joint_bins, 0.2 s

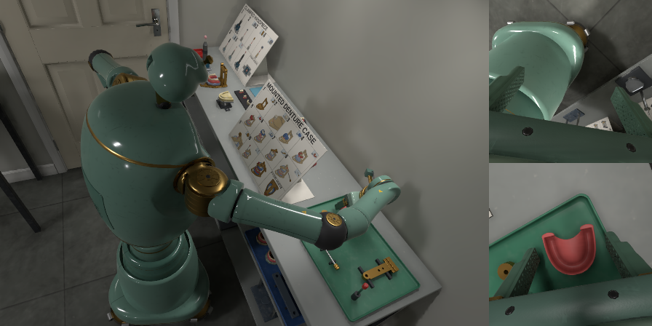R joints 97 56 -95 65 -93 82 -83, 606 -399 884, 16 34 -93, 89 -46 -1, 84. L joints -17 85 -52 125 -156 33 -23, 113 339 650, -8 -26 -96, 96 24 -15, 110. Torso joints 260. Base. Camera -160 -636 1744, 47 51 -72, 81 -58 11

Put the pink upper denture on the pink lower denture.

128 128 128 127 128 128 127 194 128 128 128 128 128 128 128 255 128 128 128 128
